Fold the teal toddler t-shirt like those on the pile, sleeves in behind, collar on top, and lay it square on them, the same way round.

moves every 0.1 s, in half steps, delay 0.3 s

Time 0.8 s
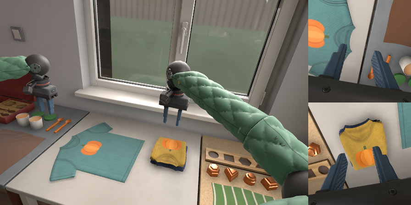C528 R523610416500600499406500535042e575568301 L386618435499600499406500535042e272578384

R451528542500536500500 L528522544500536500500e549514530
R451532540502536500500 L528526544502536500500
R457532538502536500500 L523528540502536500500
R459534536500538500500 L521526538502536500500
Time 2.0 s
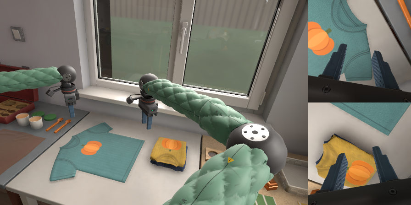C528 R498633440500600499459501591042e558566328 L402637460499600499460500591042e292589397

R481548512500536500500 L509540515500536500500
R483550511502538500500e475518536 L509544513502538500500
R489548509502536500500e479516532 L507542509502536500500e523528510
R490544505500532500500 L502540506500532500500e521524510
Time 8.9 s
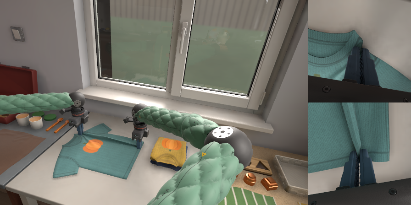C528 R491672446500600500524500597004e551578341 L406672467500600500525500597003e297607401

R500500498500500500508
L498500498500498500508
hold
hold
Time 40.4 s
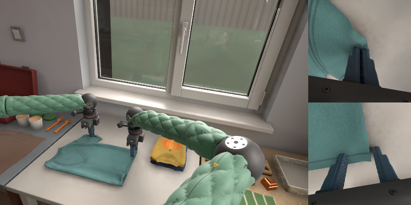C528 R485672434499600497519503598042e557581336 L422672464500600500519500598003e310608404

hold
hold
hold
R498500498500500500497
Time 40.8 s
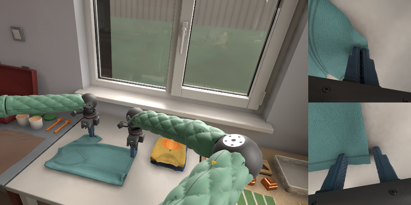C528 R485672434499600497519503598042e557581337 L422672464500600500519500598003e310607404

R498500498500500500496
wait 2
R498500498500500500497
hold
R498500500502500500497
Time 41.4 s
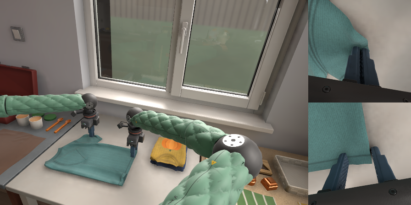C528 R485672434499600496519504598038e557581337 L422672464500600500519500598003e310607404

hold
R500500498502500500497
hold
R498500498500500500497
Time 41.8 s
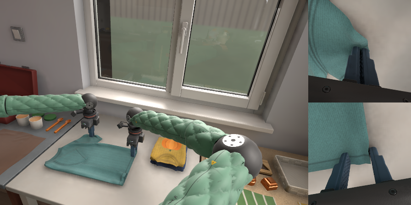C528 R485672434499600496519504598032e557581337 L422672464500600500519500598003e310607404

hold
R498500500500500500497
hold
R500500498502500500497
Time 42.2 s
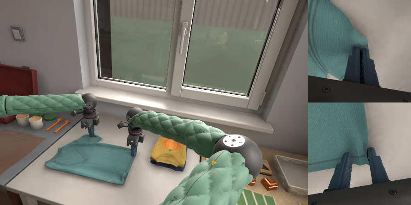C528 R485672434499600496519504598026e557581337 L422672464500600500519500598003e310607404

hold
R498500498500500500497
hold
R498500500500500498497
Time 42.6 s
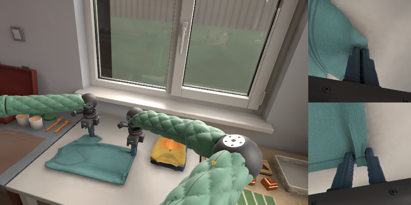C528 R485672434499600497519503598021e557581336 L422672464500600500519500598003e310607404

hold
R498500498502500500497
R500500498
R500500498500502500497
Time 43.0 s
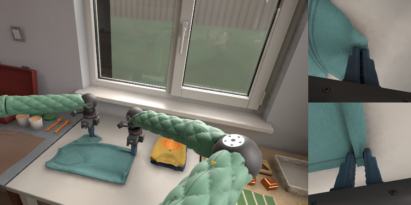C528 R485672434500600496519504598012e557581337 L422672464500600500519500598003e310607404

hold
R498500498500500500497
hold
hold
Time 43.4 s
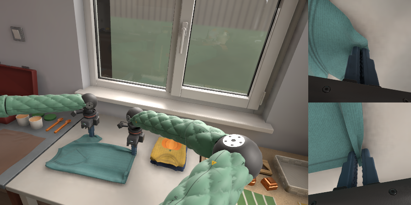C528 R485672434499600496520504598005e557581337 L422672464500600500519500598003e310607404

hold
hold
R498500498500500500496
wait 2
R498500498502500500508
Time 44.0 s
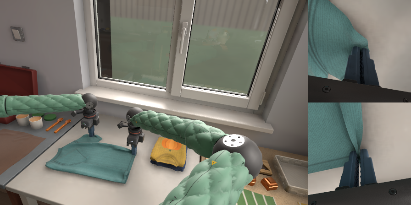C528 R485672434499600496519504598004e557581337 L422672464500600500519500598003e310607404

hold
R500500498500500500508
hold
R498500498
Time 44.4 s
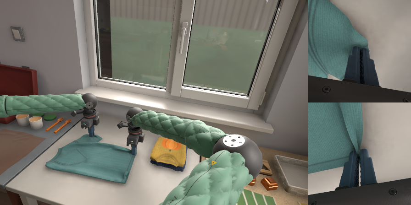C528 R485672434499600497519503598005e557581337 L422672464500600500519500598003e310607404

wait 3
R498500498500500500505 L498496498500500500497
R498498498 L498492498
R498494498 L498486498
R498490498 L500478496500500500505
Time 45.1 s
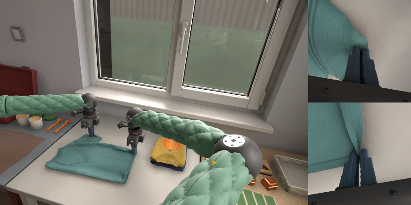C528 R485672434499600496519504598004e557581337 L422672464500600500520500598003e310607404

R498486496 L498470494
R498482494 L497464492
R498480494 L495458486
R497478492 L494454480e504484500
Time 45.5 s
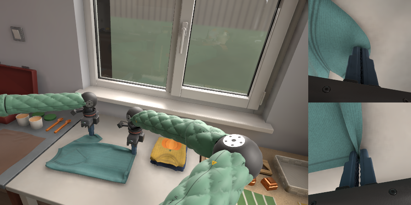C528 R485671434499600496519504598004e557581336 L422668464500600500520500598002e310605404

R497478490 L494456474
R497478488 L493456470
R497480486 L491458467
R495482486 L491462463
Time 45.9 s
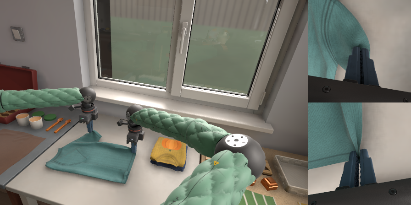C528 R485667433499600496519504598004e558579335 L421660460500600500520500598002e308601403

R495482484504500500500 L490464457502500500500
R495482482506500498500 L490468455506500498500e481490494
R496484480510500497500 L490474451510500497500e473488490
R494488480516500497500 L490476449516500497500
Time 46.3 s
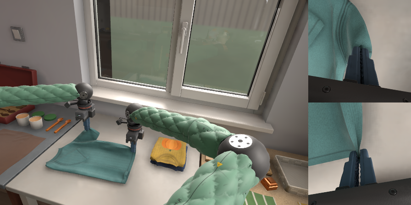C528 R485664430499600497519503598004e559578333 L420652453500600501520499598002e303597402

R494490480522500496500e511492483 L488482449522500496500
R494490480526500496500 L487488447526500494500
R496492480530500493500 L487492447530500493500
R496496482534500493500 L489496447532500493500
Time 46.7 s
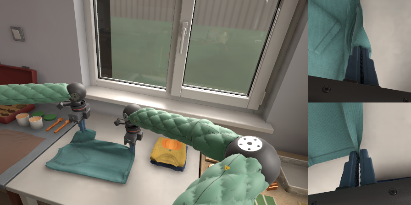C528 R484662426502600508519492598004e562575327 L418647442502599512519488597002e296593399

R496498482536500493500 L490502449534500493500
R494500480536500493500 L490508449536500493500
R494500480536500493505e513508483 L490512451536500493500e479504492
R495502482536500493500e511510487 L490516451536500493500
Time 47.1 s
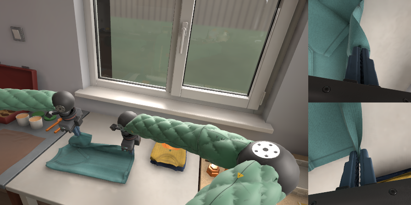C528 R483661422506595531518468593004e567574320 L416647431507593535518464592002e287592395

R497504484534500493500 L488520457536500493500
R497506484532500493500 L491524461534500493500
R497506486530500495500 L493528464530500495500
R497508488526500496500 L493530468526500496500
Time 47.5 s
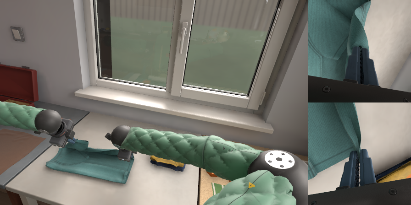C528 R482662418511582556515443580004e571576315 L413651421512579561515438577002e282593393

R495510490522500496500 L494532472520500496500
R495508492516500497500e499518510 L494532476514500497500
R497508492510500497500 L495530484510500497500
R498506494 L497526490
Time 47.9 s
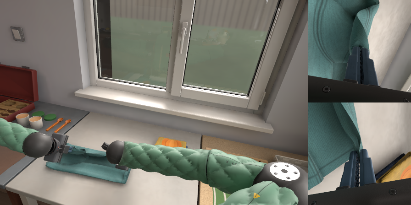C528 R482664416513570570513429569004e574582313 L412658415514567573513426566002e282599394

R498506496 L498522494502500500500
R498502498 L498514496e508506503
R500500498 L498510496e502508502
L498506498e504506502
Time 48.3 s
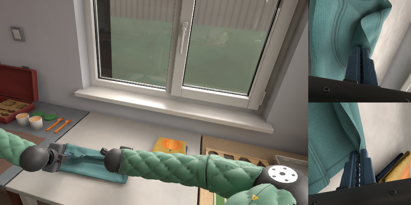C528 R482666416514568572513427567004e574583314 L412664413515564575512423563002e283603395

R498500498 Le500508500
hold
hold
hold
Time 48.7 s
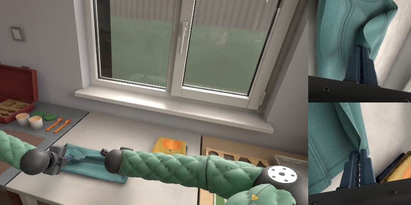C528 R482666416514568572513427567004e574583314 L412665413515564575513423563002e283603395

hold
hold
R498498498500500500522 L500498498500500500524
hold
hold
